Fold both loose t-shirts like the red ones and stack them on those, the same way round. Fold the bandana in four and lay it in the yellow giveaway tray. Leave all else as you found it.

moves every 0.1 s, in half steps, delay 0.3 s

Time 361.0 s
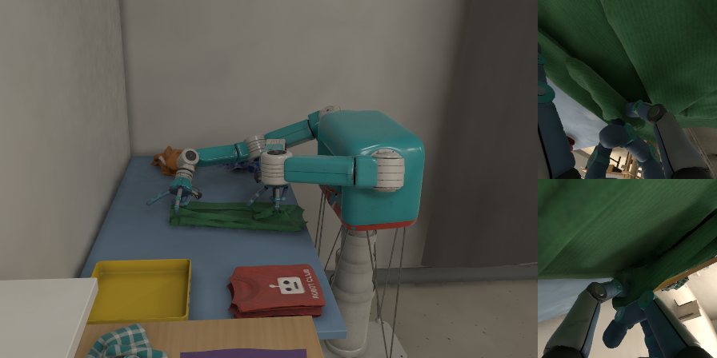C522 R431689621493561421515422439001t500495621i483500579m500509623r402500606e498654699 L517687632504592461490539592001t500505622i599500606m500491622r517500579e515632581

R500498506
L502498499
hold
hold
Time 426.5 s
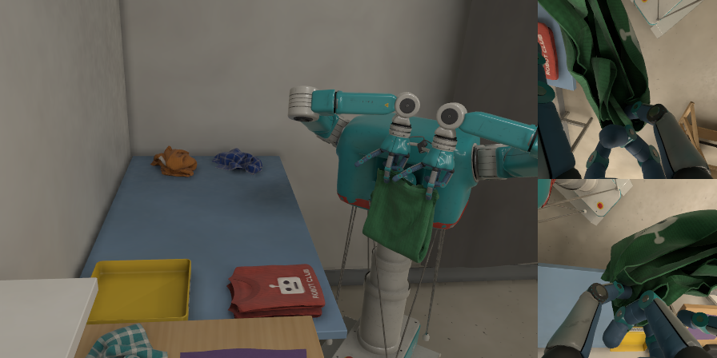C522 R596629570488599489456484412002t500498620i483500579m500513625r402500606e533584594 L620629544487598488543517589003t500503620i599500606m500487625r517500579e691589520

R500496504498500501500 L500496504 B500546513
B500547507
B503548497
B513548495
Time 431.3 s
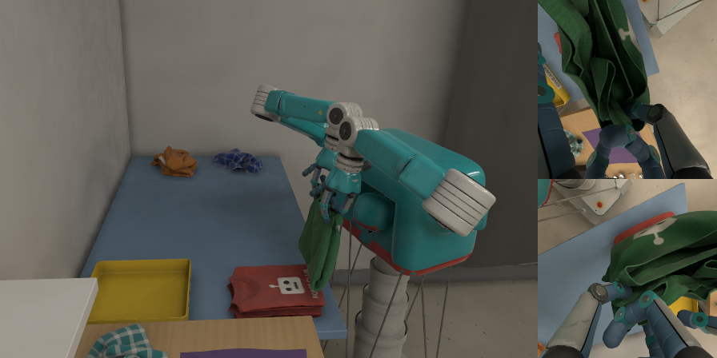C522 R544629539483598498413484454002t500498620i483500579m500513625r402500606e507583595 L548629504482598498587517547003t500503620i599500606m500487625r517500579e592588443

hold
hold
hold
hold
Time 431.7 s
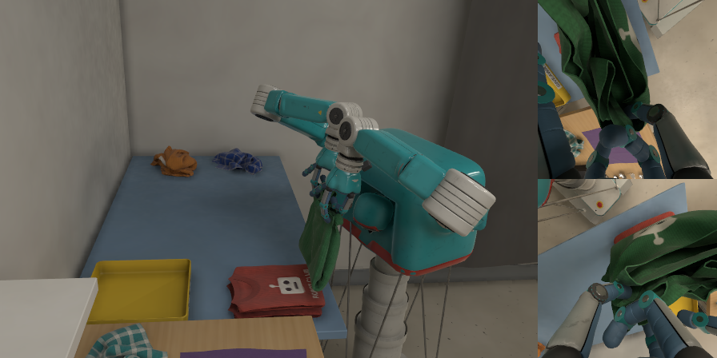C522 R544629539483598498413484454002t500498620i483500579m500513625r402500606e507583595 L547628504482598498587517547003t500503620i599500606m500487625r517500579e591588443

hold
hold
hold
hold
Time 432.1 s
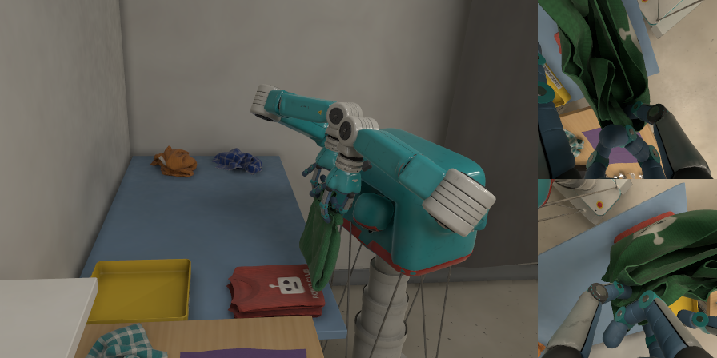C522 R544629539483598498413484454002t500498620i483500579m500513625r402500606e507583595 L547628504482598498587517547003t500503620i599500606m500487625r517500579e591588443

hold
hold
hold
hold
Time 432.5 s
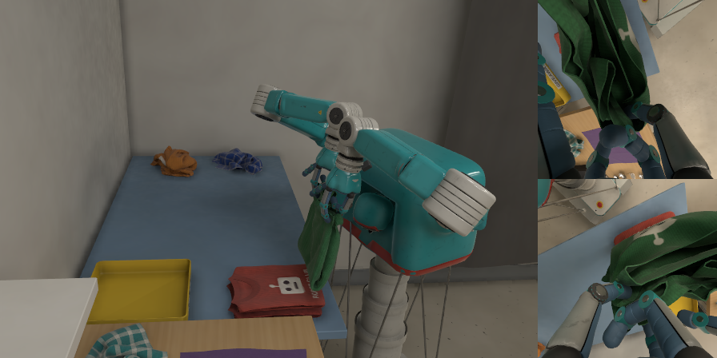C522 R544629539483598498413484454002t500498620i483500579m500513625r402500606e507583595 L547628504482598498587517547003t500503620i599500606m500487625r517500579e591588443

hold
hold
hold
hold
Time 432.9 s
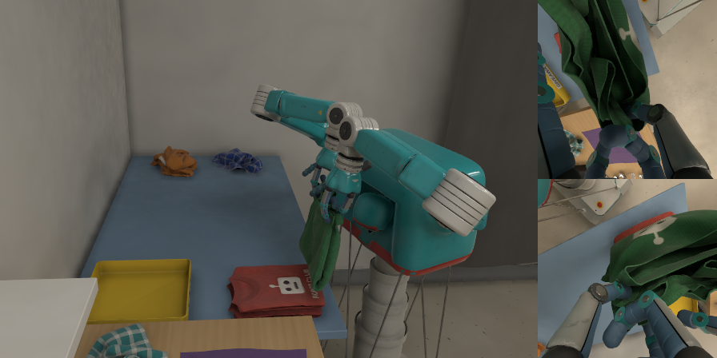C522 R544629539483598498413484454002t500498620i483500579m500513625r402500606e507583595 L547628504482598498587517547003t500503620i599500606m500487625r517500579e591588443

hold
hold
hold
hold
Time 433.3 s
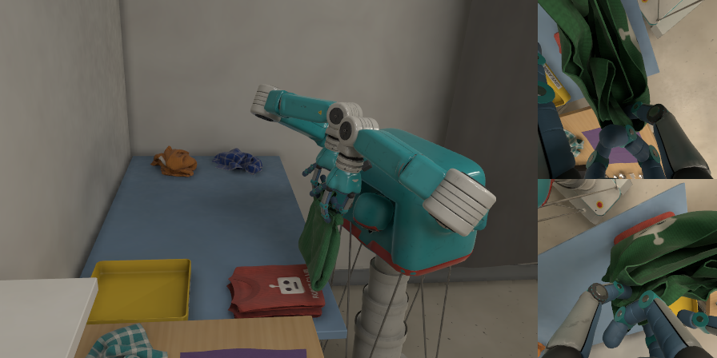C522 R544629539483598498413484454002t500498620i483500579m500513625r402500606e507583595 L548628504482598498587517547003t500503620i599500606m500487625r517500579e592588443

hold
hold
hold
hold
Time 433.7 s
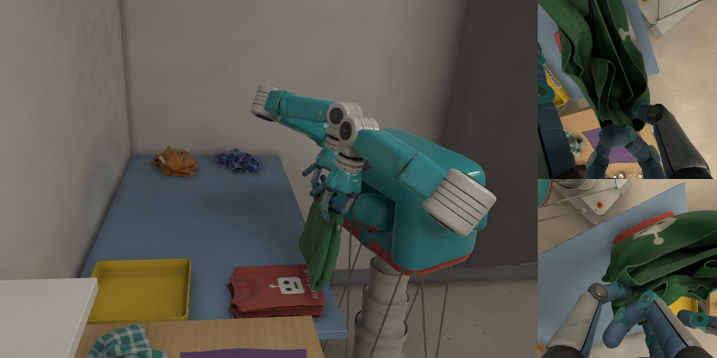C522 R544629539483598498413484454002t500498620i483500579m500513625r402500606e507583595 L548628504482598498587517547003t500503620i599500606m500487625r517500579e592588443

hold
hold
hold
hold
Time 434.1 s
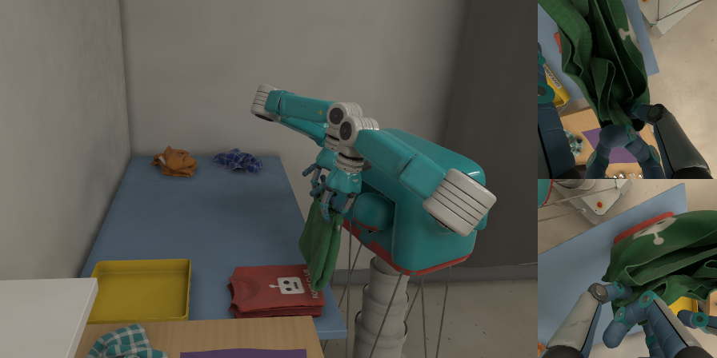C522 R544629539483598498413484454002t500498620i483500579m500513625r402500606e507583595 L548628504482598498587517547003t500503620i599500606m500487625r517500579e592588443

R508502505500500496500 L510502503500500496500
R516508507501500491500 L517506506501500491500
R516512509502498489500 L518510508502500489500
R514512509501498487500 L516512509501500487500
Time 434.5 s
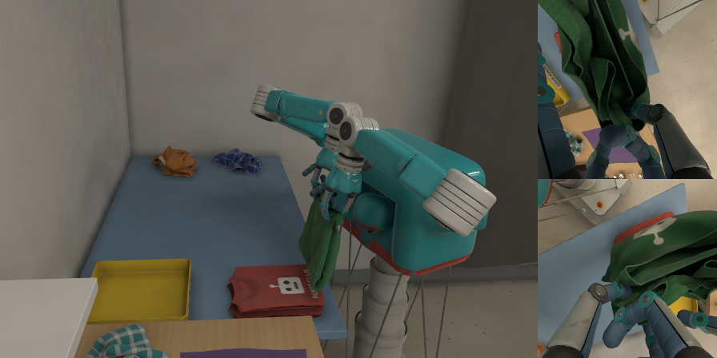C522 R545630539484599498413485454002t500498620i483500579m500513625r402500606e507584595 L548629504484599498587515547003t500503620i599500606m500487625r517500579e591588443

R512514508501500487500 L514516508501500487500
R507516508503500486500 L509518507503500486500
R501520504502500484500 L503520503502500484500
R491522499502500484500 L494520500502500484500
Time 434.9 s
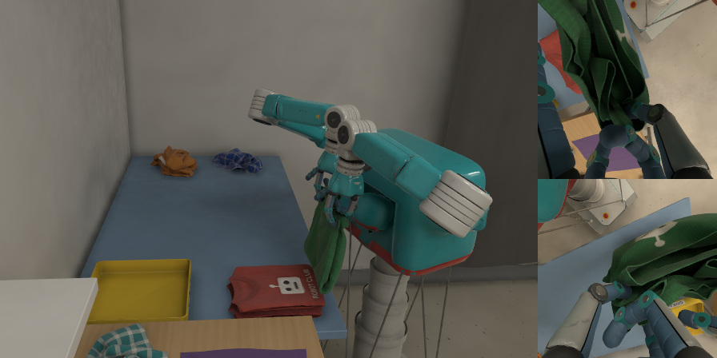C522 R548633541493600499412493453002t500498620i483500579m500513625r402500606e505588596 L552632505493600499588507547003t500503620i599500606m500487625r517500579e589589443

R473524498502500484500 L476522499502500484500
R460524496502500484500 L460524496502500484500
R450526494501500485500 L450528494501500485500
R446526493501500487500 L446528493501500487500
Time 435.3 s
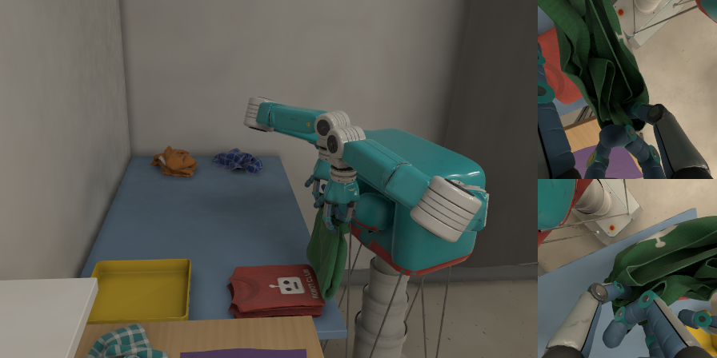C522 R546638541505600501412505453002t500497620i483500579m500513625r402500606e500595598 L550637506505600501588495547003t500504620i599500606m500487624r517500579e585593444

R446526493502500489500 L448528492502500489500
R450526494502500489500 L450528494502500489500e466518522
R450526494501500491500 L450528494500500489500
R448528494501500491500 L450526494501500491500
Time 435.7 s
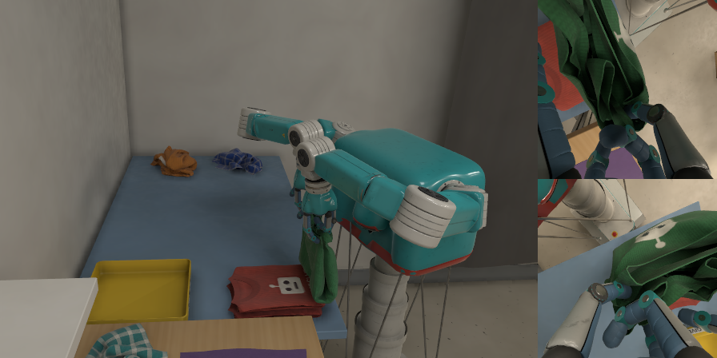C522 R535644539516599502413515453002t500497620i483500579m500513625r402500606e496603603 L539643504516599502587485547003t500504621i599500606m500487624r517500579e576599448

R450530494501500491500 L452528493501500491500
R454530492500500489500 L452532493501500491500
R454532492502500489500 L455534494500500489500
R457534493502500489500 L457534495500500489500
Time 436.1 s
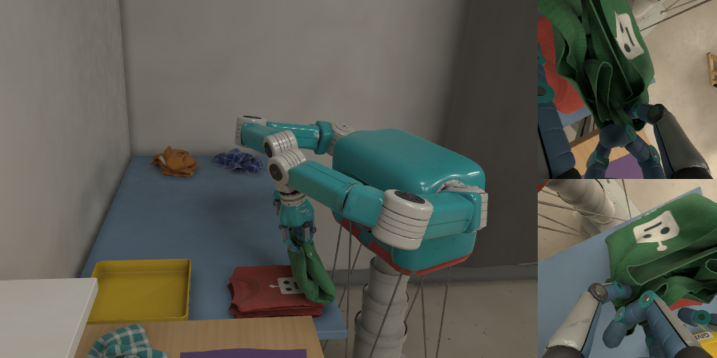C522 R525650538523597503414521453002t500497620i483500579m500513625r402500606e494609605 L529649503523597503585478547003t500504621i599500606m500487624r517500579e571602452

R461536494501500491500 L459536494503500490500
R462538496501500491500 L461536494503500490500e470514538
R464536495500500489500 L466536494501500491500e472504539
R466534496500500489500 L468534495501500491500
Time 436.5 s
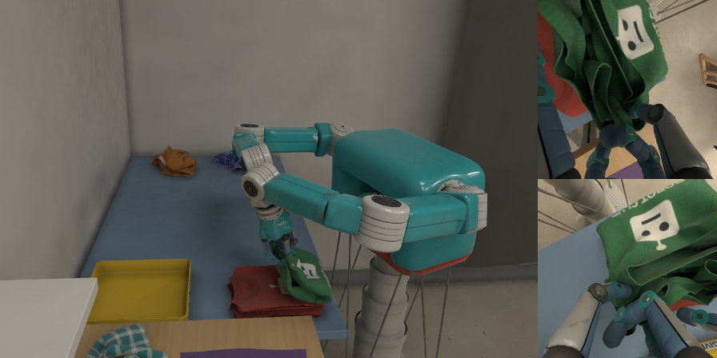C522 R514659536532595504417530454002t500497620i483500579m500513625r402500606e493617606 L518658501532595504583469547003t500504621i599500606m500487624r517500579e562609461

R473534496501500491500 L473534496501500491500
R475534497502500493500 L475534497500500494500
R477532496502500493500 L478532498500500494500
R480530497502500495500 L480530497500500494500
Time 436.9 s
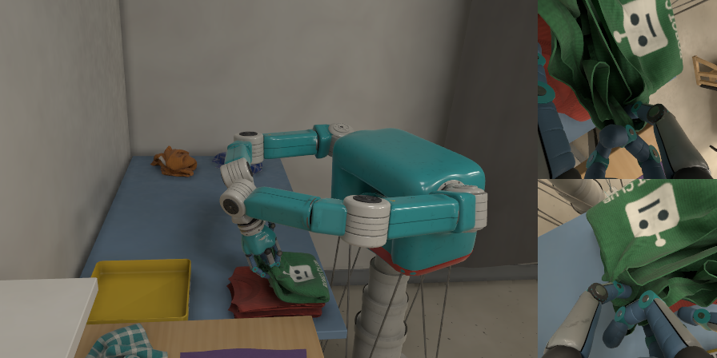C522 R507666536539592504419536454002t500497620i483500579m500513625r402500606e493622606 L511665500539592505580463547004t500504621i599500606m500487624r517500579e557611467

R484528498500500496500 L482528498500500496500
R486526497500500496500 L486526497500502496500
R487522499500500496500 L489522498500502496500
R489518500 L489518500
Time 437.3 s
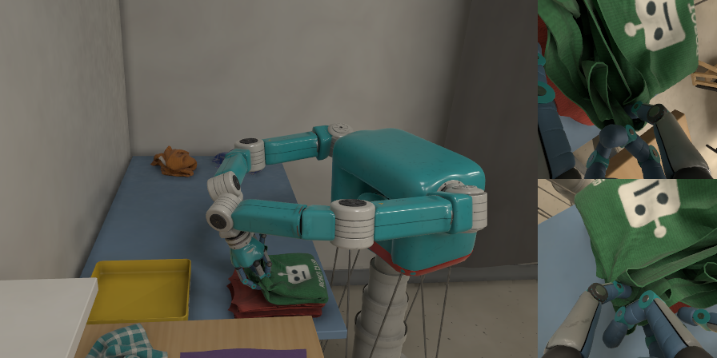C522 R502674535543590505421541454002t500497620i483500579m500513625r402500606e494627603 L506673499544590506578459547004t500504621i599500606m500487624r517500579e553617475

R496510500499500498500 L494510500499500498500
hold
hold
hold
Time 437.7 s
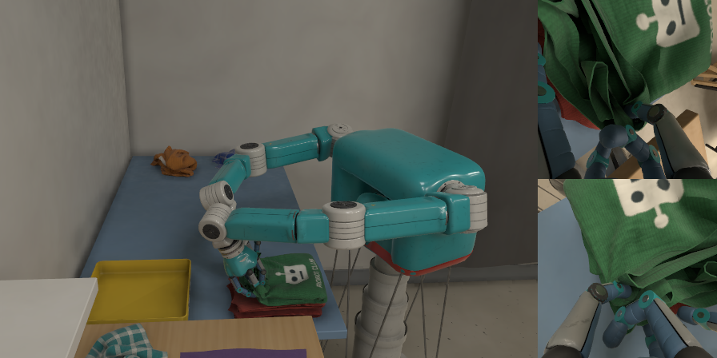C522 R499679534546588505423543454002t500497620i483500579m500513625r402500606e495630601 L503678499546588506577456546004t500504621i599500606m500487624r517500579e550622484

hold
hold
hold
hold
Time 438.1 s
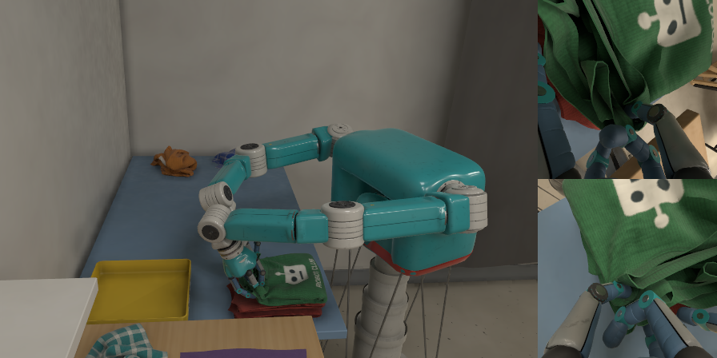C522 R500679534547588505423544454002t500497620i483500579m500513625r402500606e495630601 L503678499547588505577456546004t500504621i599500606m500487624r517500579e549622484

hold
hold
hold
hold
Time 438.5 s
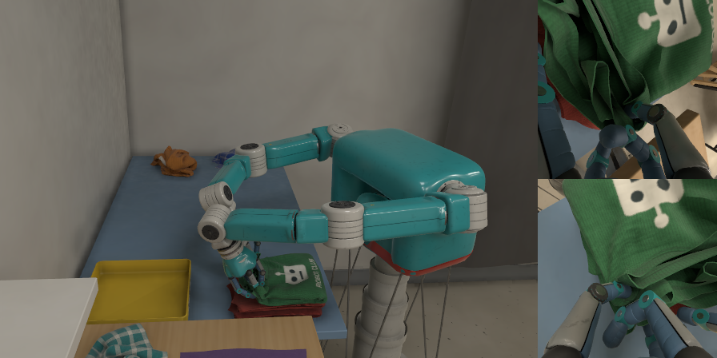C522 R499679534546588505423543454002t500497620i483500579m500513625r402500606e495630601 L503678499547588505577456546004t500504621i599500606m500487624r517500579e549622484

hold
hold
hold
hold
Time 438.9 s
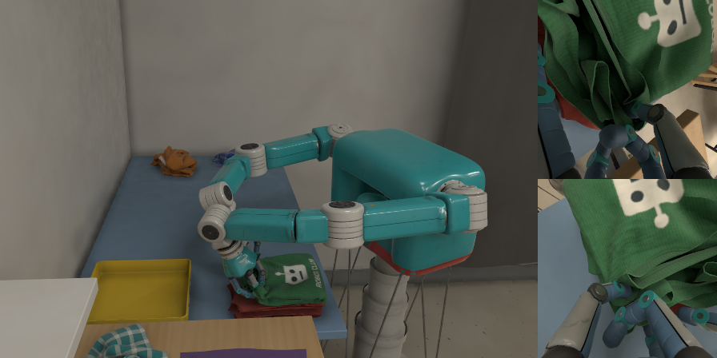C522 R499679534546588505423543454002t500497620i483500579m500513625r402500606e495630601 L503678499547588505577456546004t500504621i599500606m500487624r517500579e549622484

R497500499 L498498501501498502500
R493504498501498502500 L494500500
R491504499 L493502498501500502500
R492502501501500502500 L494502500
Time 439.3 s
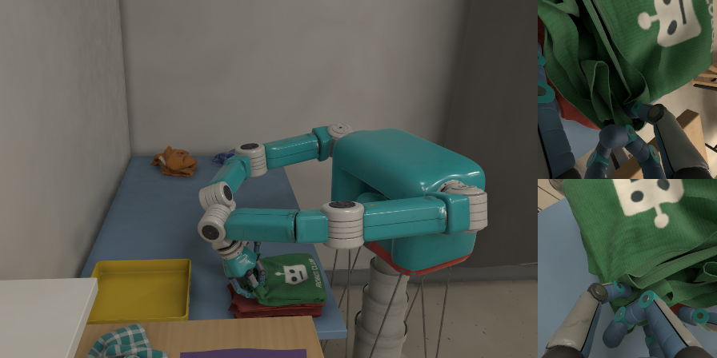C522 R499679534546588505423543454002t500497620i483500579m500513625r402500606e495630601 L503678499546588506577456546004t500504621i599500606m500487624r517500579e549622484

R496500501501500502500 L496500500501500502500
hold
hold
hold
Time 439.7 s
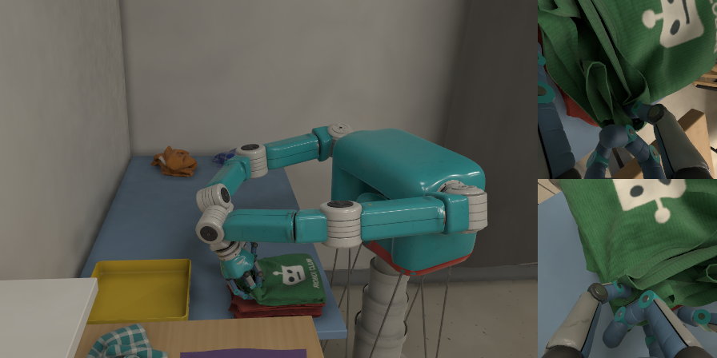C522 R497680534545589506422543454002t500497620i483500579m500513625r402500606e496631600 L501679499545589506578457546004t500504621i599500606m500487624r517500579e549623487

hold
hold
Lt500506500m500497499
Lt500507500m500493499
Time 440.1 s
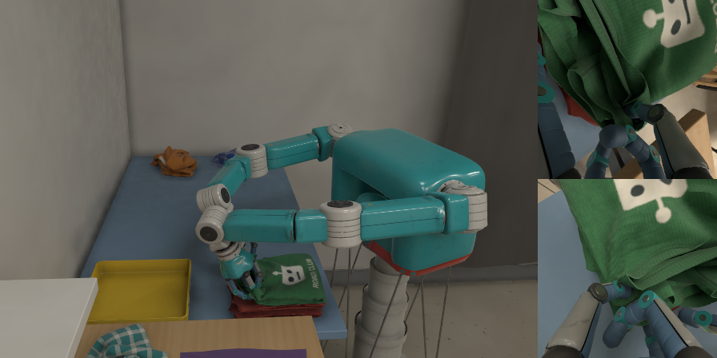C522 R497680534545589506422543454002t500497620i483500579m500513625r402500606e496631600 L501679499545589507578457546004t500504621i599500606m500487624r517500579e549623487

Lt500504500
Lt500501499m500493499
Lm500493499
Lm500492500
